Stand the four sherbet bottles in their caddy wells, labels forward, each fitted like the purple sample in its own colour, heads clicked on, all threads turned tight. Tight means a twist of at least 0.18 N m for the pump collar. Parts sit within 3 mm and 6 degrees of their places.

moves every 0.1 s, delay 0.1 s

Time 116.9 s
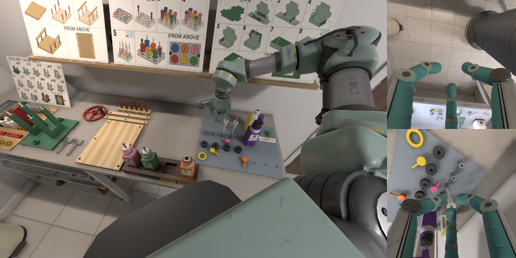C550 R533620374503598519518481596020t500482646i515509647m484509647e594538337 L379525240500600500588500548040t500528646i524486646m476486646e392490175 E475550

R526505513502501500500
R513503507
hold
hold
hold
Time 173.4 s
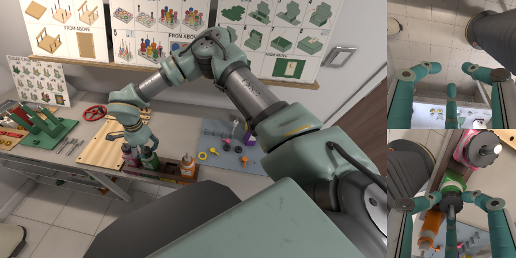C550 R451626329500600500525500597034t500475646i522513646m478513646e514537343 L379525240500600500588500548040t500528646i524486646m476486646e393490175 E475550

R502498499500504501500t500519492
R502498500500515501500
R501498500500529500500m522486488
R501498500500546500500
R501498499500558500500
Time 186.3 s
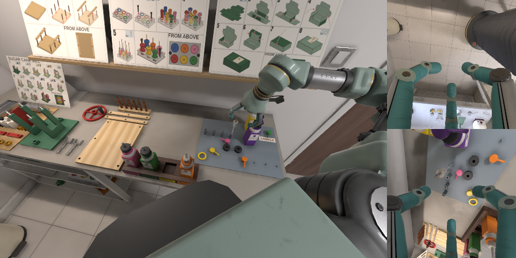C550 R555606360491595529457523412077t500453646i540523647m460523647e621548314 L379525241500600500588500548040t500528646i524486646m476486646e392490176 E475550

R559508521507492499500e522517459
R554515525507493499500e516514467
R545524532508493499500e508510481
R537531537508493500500
R529535539508493500500
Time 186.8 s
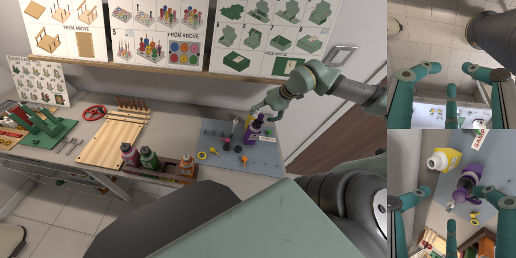C550 R578612373488592538468532411077t500453646i540523647m460523647e631554297 L379524241500600500588500548040t500528646i524486646m476486646e392489176 E475550

R524534538507494500500
R517526530506496500500
R512517521504497500500
R506507510
hold
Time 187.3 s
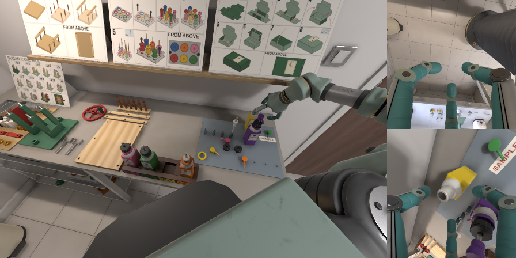C550 R587624387484588544475539412077t500453646i540523647m460523647e629553300 L379524241500600500588500548040t500528646i524486646m476486646e392489176 E475550

R500499500
hold
hold
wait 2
R499498498
R498498498
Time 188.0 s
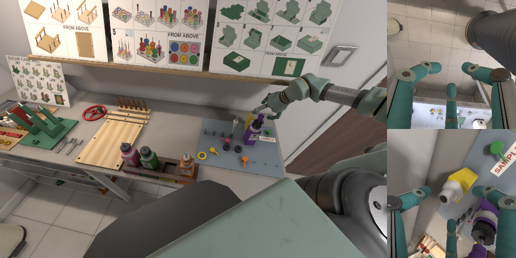C550 R588625387484588544475540412077t500453646i540523647m460523647e629553301 L379524241500600500588500548040t500528646i524486646m476486646e392489176 E475550

hold
hold
hold
R499501500e498493505 Le495498500
R498506502500499500500
R497514505
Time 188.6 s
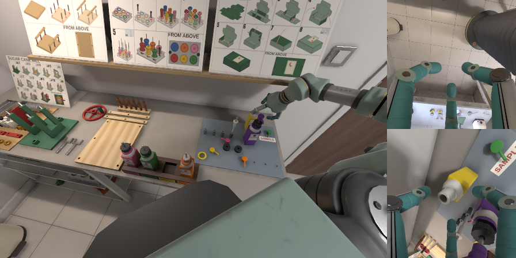C550 R587626387484588544475540412077t500453646i540523647m460523647e628553302 L379525241500600500588500548040t500528646i524486646m476486646e391489176 E475550

R496523507501498500500
R496526508
R497525507
R498520504500500500500
R499513502
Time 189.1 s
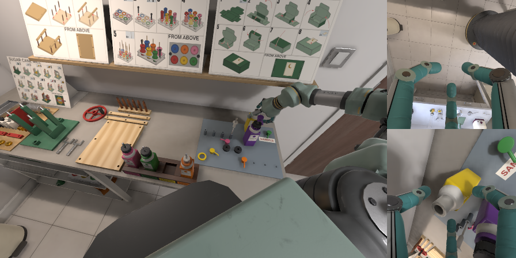C550 R586636391483588545477540412077t500453646i540523647m460523647e625553308 L379526241500600500588500548040t500528646i524486646m476486646e391490175 E475550

R499506500
hold
hold
R500498499t500504500i496498500m504498500
Rt500505500
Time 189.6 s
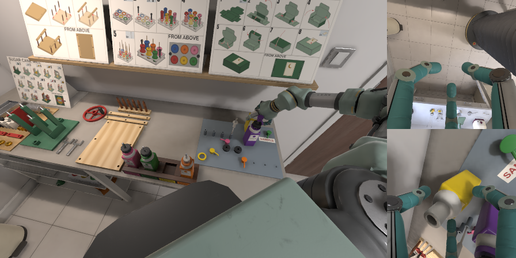C550 R585640391483588544477540411076t500454646i540523647m460523647e623553311 L379526241500600500588500548040t500528646i524486646m476486646e391490175 E475550

Rt500505500i496497500m504497500
Rt500505500i496497500m504497500
Rt500505500i496497500m505497500
Rt500505500i495498500m501500500
Rt500505500i495498500
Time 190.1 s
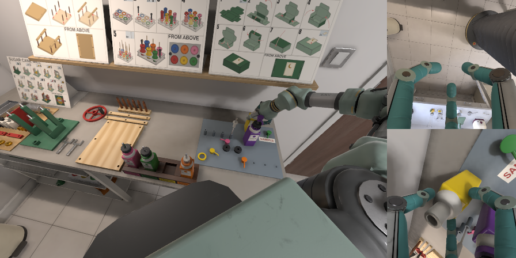C550 R585640392483588544477540411063t500462646i535519647m465520647e623553311 L379526241500600500588500548040t500528646i524486646m476486646e391490175 E475550

Rt500505500i500501500
Rt500505500
Rt500503500i495497499m505497499
Rt500509497i485491496m515491496
Rt500516494i476486491m525486491
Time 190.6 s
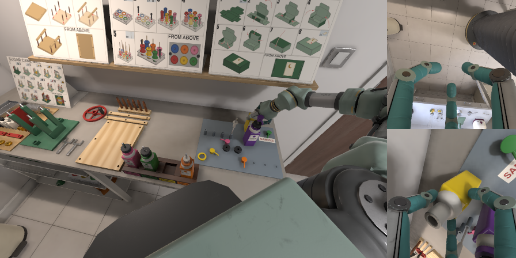C550 R585640392483588544477540411058t500467647i533518647m465520647e623553310 L379526241500600500588500548040t500528646i524486646m476486646e391490175 E475550

R500497498t500519493i474486490m527485490
R500491499i475488490
R498484499
R489476500i476490490m525484490
R478472501i475490490
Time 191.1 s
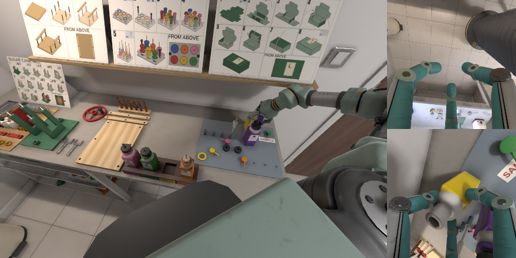C550 R585637391483588544477540411053t500470646i531516646m467520646e624553310 L379526241500600500588500548040t500528646i524486646m476486646e391490175 E475550

R462470502501500499500
R448471503501499499500
R439475502501499499500
R436478501i475491490
R435482497
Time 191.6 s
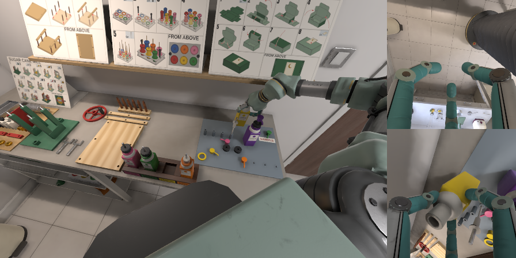C550 R563626393484588545478541412053t500470646i531516646m466520646e618550318 L379526241500600500588500548040t500528646i524486646m476486646e391490175 E475550

R435484493
R437487486500500500500
R438489480
R440493473499500500500
R442495468i475492490m525483490e465494527
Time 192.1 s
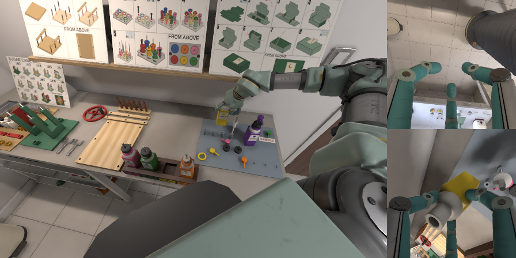C550 R535621387484588545478541411053t500470646i530517646m466519646e605547330 L379526240500600500588500548040t500528646i524486646m476486646e391490175 E475550

R445497463e462496526
R447498460e460497525
R448500458499500500500e457498525
R448501458e452500525
R447501459499501501500e445501524
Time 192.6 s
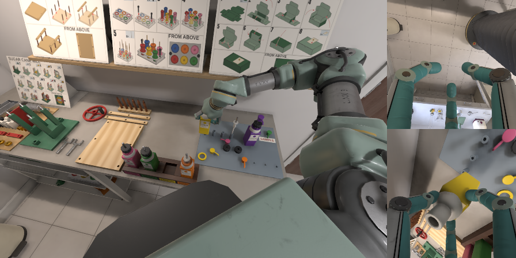C550 R514621372485589544478540411053t500470646i529517646m465519646e591546339 L379526240500600500588500548040t500528646i524486646m476486646e392490175 E475550

R447502460e440501523 Le499499502
R447501461499500500500
R447499461499500500500
R448502459
R451503456i476492491m527485490e431507507
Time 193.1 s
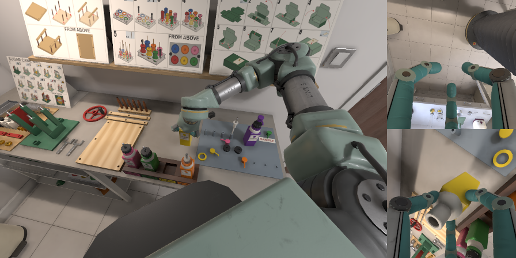C550 R488623352485589543477539411053t500470646i529518646m465519646e559547350 L379526240500600500588500548040t500528646i524486646m476486646e392490175 E475550

R457503451499500501500e433506502
R465505447e436506498
R476508444
R487509446499500500500
R496509457
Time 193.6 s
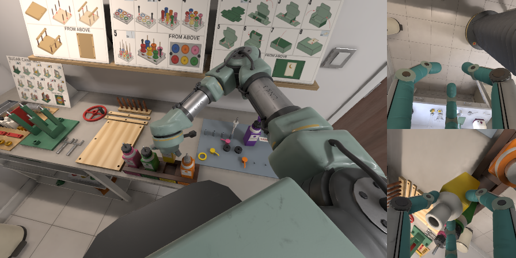C550 R473626330485590542476538410053t500470646i529518646m465519646e532550349 L379526240500600500588500548040t500528646i524486646m476486646e392490175 E475550

R501506471
R503503485
hold
hold
hold
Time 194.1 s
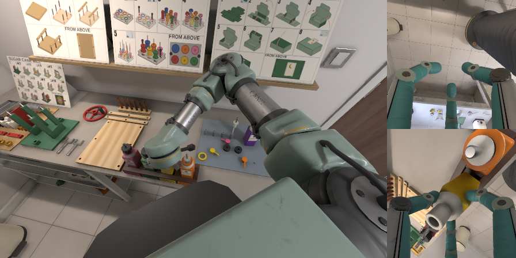C550 R473628322485590541476537410053t500470646i529518646m465519646e526553348 L379526240500600500588500548040t500528646i524486646m476486646e392490175 E475550

hold
Rt499515494m527486490
hold
R502498499
R503498499
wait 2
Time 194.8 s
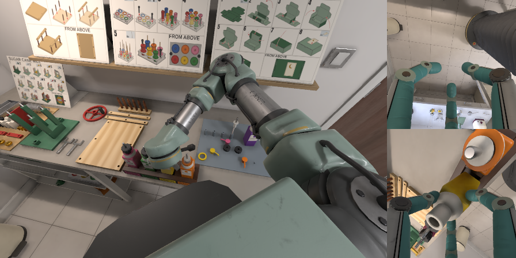C550 R473628322485590541476537410053t500470645i529518646m465520646e526553348 L379526240500600500588500548040t500528646i524486646m476486646e392490175 E475550

hold
R502498500
R502499501501500500500
R502501502501500499500
R502503502
R503504501501500499500t499514495i477492492
R503504501
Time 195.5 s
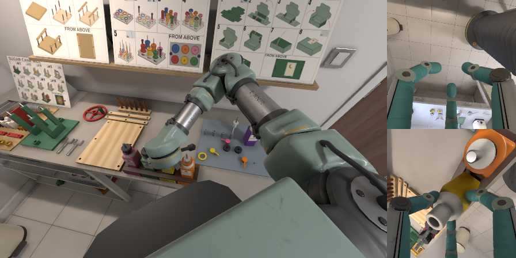C550 R474629323486590542477538411053t500470645i529518646m465520646e526553348 L379526240500600500588500548040t500528646i524486646m476486646e392490175 E475550

R502504500
R501504500
R501504499
R501504499
R502504499t499514494m528485489e497499499
